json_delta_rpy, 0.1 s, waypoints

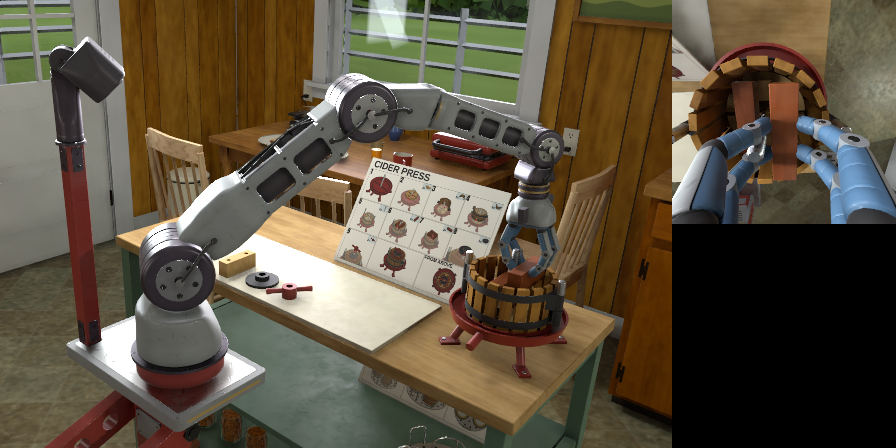R 879 -398 195, 1 -6 -100, 2 -100 6, 25, tips 18 -19 146, 18 21 146, -18 20 147, -18 -20 146. Base. Camera -370 -894 759, 73 59 -36, 64 -77 4

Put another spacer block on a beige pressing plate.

{"arm": {"position": {"x": 0.3, "y": 1.1, "z": -50.6}, "rotation": {"roll": 0.2, "pitch": 0.1, "yaw": -0.9}, "grip": 0.08, "thumb": {"thumb_x": 0.0, "thumb_y": 11.9, "thumb_z": -4.6}, "index": {"index_x": 0.0, "index_y": -17.7, "index_z": -6.7}, "middle": {"middle_x": 0.0, "middle_y": -18.3, "middle_z": -6.8}, "ring": {"ring_x": 0.0, "ring_y": 16.1, "ring_z": -6.3}}, "base": {"forward": 0.0, "left": -0.2, "turn_left": 0.0}}
